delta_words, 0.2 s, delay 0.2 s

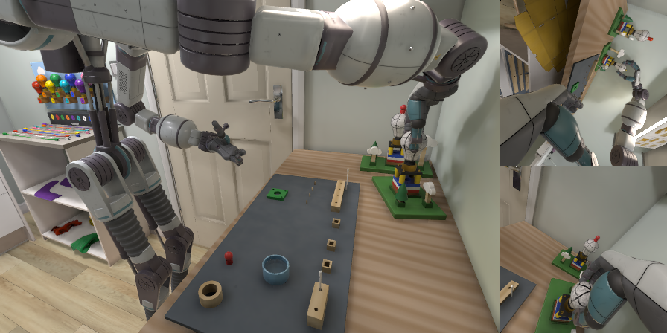R 416 240 655, 0 100 0, 46 0 89, 53, tips 22 20 153, 34 94 155, 9 94 155. L -96 269 869, 10 -62 -77, -60 -66 45, 119, tips 21 14 152, 30 -130 154, 6 -130 154. Base. Camera 415, -3 40 92, 100 7 0

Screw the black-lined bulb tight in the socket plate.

R down 3 cw 17 close 16t500512498i499493499m500492498 L right 0t500500500 B500500500
